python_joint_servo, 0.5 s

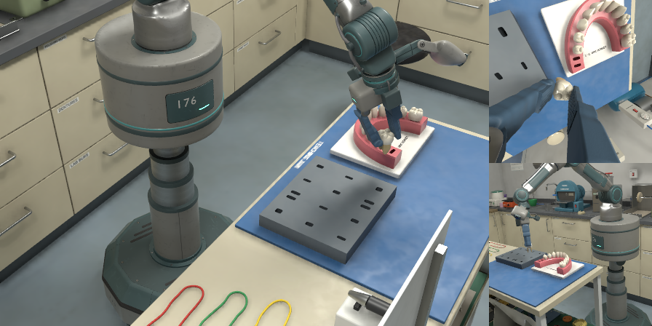R joints -8 46 77 23 51 9, 706 167 1023, 9 32 -94, 26 91 33, 28. Torso joints 255. Base. Camera 1409 -688 1767, -65 45 -61, 57 82 0
arm.servo_j([-0.133, 0.805, 1.350, 0.407, 0.882, 0.164])
arm.gripper.move(0.028)
torso.move(0.255)
base.move(0.000, 0.000, 0.000)

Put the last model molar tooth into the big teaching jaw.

arm.servo_j([-0.192, 0.826, 1.310, 0.409, 1.007, -0.139])
arm.gripper.move(0.020)
